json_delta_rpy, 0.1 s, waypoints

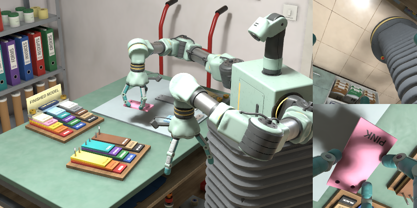R 358 -464 956, 6 5 -100, 77 63 7, 60, tips 0 -46 147, 28 20 146, -28 20 146. L 428 149 1050, 0 0 -100, 0 -100 0, 142, tips 0 82 147, 71 -41 147, -71 -41 147. Base. Camera 976 1303 1840, -33 -84 -43, -93 38 -1

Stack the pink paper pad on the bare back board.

{"right": {"position": {"x": 106.5, "y": 83.1, "z": 0.8}, "rotation": {"roll": 0.0, "pitch": -0.2, "yaw": -0.1}, "grip": 0.32, "thumb": {"thumb_x": 0.0, "thumb_y": 6.5, "thumb_z": -0.3}, "index": {"index_x": -0.1, "index_y": -3.5, "index_z": -0.3}, "middle": {"middle_x": 0.0, "middle_y": -3.5, "middle_z": -0.3}}, "left": {"position": {"x": -0.5, "y": -0.1, "z": 0.3}, "rotation": {"roll": -0.1, "pitch": -0.1, "yaw": 0.0}}, "base": {"forward": -0.5, "left": -0.2, "turn_left": 0.0}}
